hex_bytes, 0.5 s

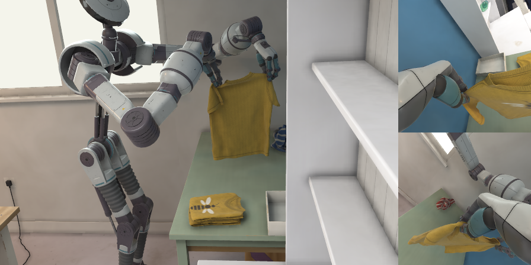R 45 435 1789, 33 94 6, 6 -8 99, 0, tips 23 53 153, 32 70 156, 4 59 154. L 292 435 1829, 13 99 3, -50 4 87, 0, tips 21 -46 154, 29 -64 155, 5 -60 154. Base. Camera 1685, -2 35 94, 100 7 0

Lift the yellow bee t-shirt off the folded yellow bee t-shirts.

800800800800800800FFF800800800800800800800800800800800800800800800FFF800800800800800800800800800800800800
